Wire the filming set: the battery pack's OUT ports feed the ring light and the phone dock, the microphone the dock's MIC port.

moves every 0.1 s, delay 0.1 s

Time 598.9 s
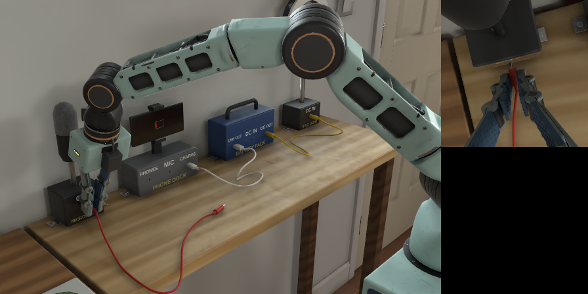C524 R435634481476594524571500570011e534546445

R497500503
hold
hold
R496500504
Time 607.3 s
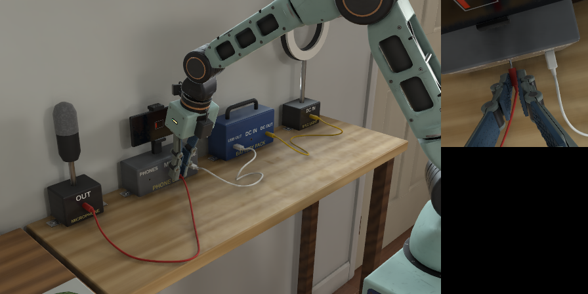C524 R476634520476594524571500570011e558529459

R496500503
hold
hold
hold
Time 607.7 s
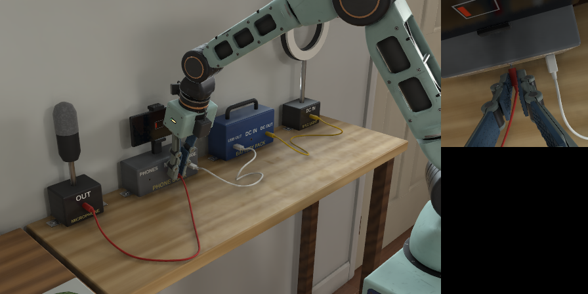C524 R475634521476594524571500570011e557529460

R496500503
R493500506
R491500508
R490500509
R491499508
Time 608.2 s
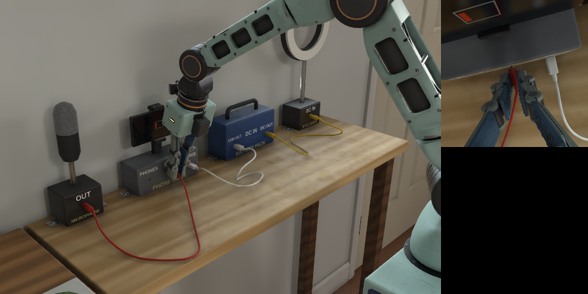C524 R474634522477595523571500570011e555531461

R494499505
R497499502
R500499498
R501499498
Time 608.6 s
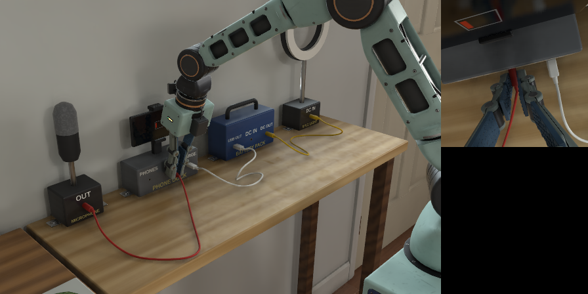C524 R474634522477595523571500570011e555530461

R501499498
hold
hold
R501499498500500500519
hold
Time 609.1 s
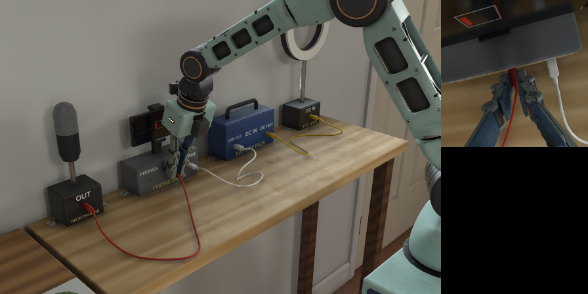C524 R474634522476594524571500570011e556530460

hold
hold
hold
hold
R501494499500500500470
